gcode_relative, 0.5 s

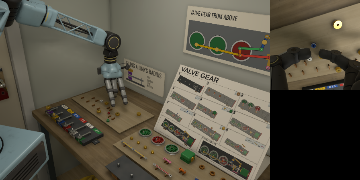R 825 -35 49, -1 0 -100, -79 -61 1, 16, tips 0 -21 158, 30 125 157, 0 18 160, -30 125 157. Base. Camera -212 -430 612, 87 23 -44, 26 -97 1

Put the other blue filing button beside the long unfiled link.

G91 G1 X2.0 Y-1.0 Z-8.7 A0.0 B0.0 C0.0 S15.8
